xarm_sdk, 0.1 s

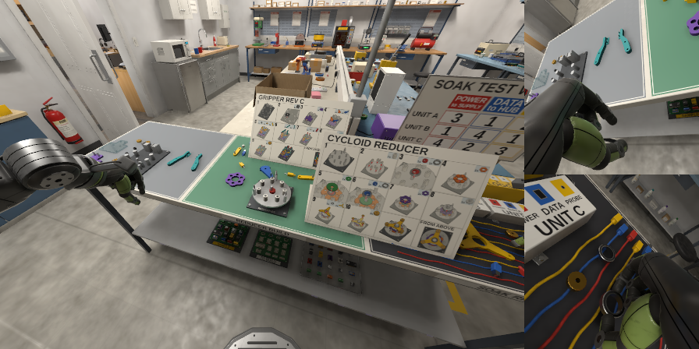R 347 -775 901, -1 -1 -100, -9 -100 1, 16, tips 17 25 106, 17 68 108, 6 44 67, -10 40 59, -21 41 54. L 432 344 1031, 1 0 -100, -99 -13 -1, 12, tips 15 -28 125, 15 -66 126, 6 -44 74, -10 -40 66, -21 -39 59. Base. Head 0 41. Camera 105 -1 1397, 75 0 -66, 0 -100 0
right.set_servo_cartesian([346.6, -775.3, 900.8, 179.6, 0.7, -5.4])
right.set_gripper_position(144)
right.move_thumb(16.9, 24.5, 106.4)
right.move_index(17.4, 68.0, 107.7)
right.move_middle(6.3, 43.5, 66.5)
right.move_ring(-9.9, 40.5, 58.8)
right.move_little(-21.1, 40.6, 53.6)
left.set_servo_cartesian([432.5, 344.1, 1031.1, -179.5, -0.1, -82.3])
left.set_gripper_position(102)
left.move_thumb(15.2, -28.2, 124.6)
left.move_index(15.0, -65.6, 125.8)
left.move_middle(6.1, -43.8, 73.9)
left.move_ring(-9.8, -40.2, 65.8)
left.move_little(-21.5, -38.9, 59.5)
base.move(0.0, 0.0, 0.0)
head.move(0.1, 41.3)

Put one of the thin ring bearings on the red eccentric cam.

right.set_servo_cartesian([346.3, -775.2, 920.2, 179.6, 0.7, -5.5])
right.set_gripper_position(13)
right.move_thumb(16.7, 26.6, 105.3)
right.move_index(18.1, 63.4, 106.3)
right.move_middle(6.3, 44.5, 64.5)
right.move_ring(-10.0, 40.7, 58.4)
right.move_little(-21.0, 40.7, 52.6)
left.set_servo_cartesian([432.4, 344.1, 1031.1, -179.6, -0.1, -82.3])
left.set_gripper_position(100)
left.move_thumb(15.1, -27.9, 124.6)
left.move_index(14.8, -65.4, 125.8)
left.move_middle(5.9, -44.2, 73.4)
left.move_ring(-9.8, -40.2, 65.9)
left.move_little(-21.3, -39.1, 59.3)
base.move(-0.1, -0.1, 0.0)
head.move(0.2, 41.3)
